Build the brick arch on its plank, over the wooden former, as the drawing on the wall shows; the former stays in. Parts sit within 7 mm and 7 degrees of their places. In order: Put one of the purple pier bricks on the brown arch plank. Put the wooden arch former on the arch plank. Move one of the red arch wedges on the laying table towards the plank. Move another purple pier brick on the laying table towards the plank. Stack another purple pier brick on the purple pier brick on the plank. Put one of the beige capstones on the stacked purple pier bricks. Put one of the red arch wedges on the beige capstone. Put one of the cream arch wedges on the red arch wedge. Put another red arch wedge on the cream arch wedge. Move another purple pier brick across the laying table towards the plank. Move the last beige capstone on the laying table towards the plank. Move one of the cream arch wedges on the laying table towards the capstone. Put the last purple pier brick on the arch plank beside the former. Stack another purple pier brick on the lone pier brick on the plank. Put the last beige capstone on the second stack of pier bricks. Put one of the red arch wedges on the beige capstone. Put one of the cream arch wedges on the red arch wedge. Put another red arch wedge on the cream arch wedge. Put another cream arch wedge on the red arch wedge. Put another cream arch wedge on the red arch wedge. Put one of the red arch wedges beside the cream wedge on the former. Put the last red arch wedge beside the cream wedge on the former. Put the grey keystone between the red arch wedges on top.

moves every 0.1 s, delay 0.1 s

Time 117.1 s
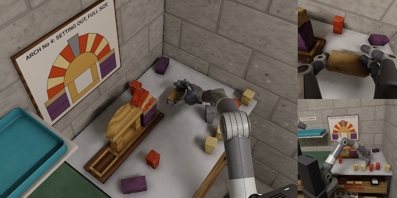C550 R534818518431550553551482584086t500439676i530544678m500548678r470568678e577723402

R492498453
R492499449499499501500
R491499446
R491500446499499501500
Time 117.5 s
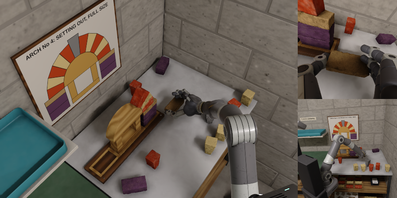C550 R530817495430549552551483584086t500439676i530544678m500548678r470568678e578713389

R490501447498498501500
R490503447498498501500
R491505447499499501500
R492509451499499501500
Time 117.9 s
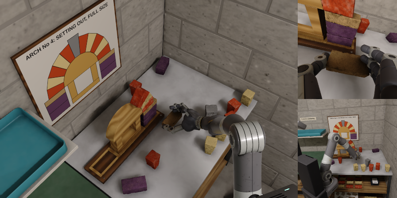C550 R526818475429549551551485585086t500439676i530544678m500548678r470568678e579706377

R493513458499499501500
R495517473499499501500
R497517487
R499511496
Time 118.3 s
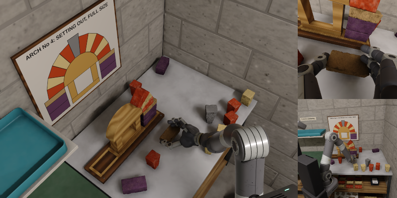C550 R523825459428548550550487585086t500439676i530544678m500548678r470568678e578706376

hold
hold
hold
hold
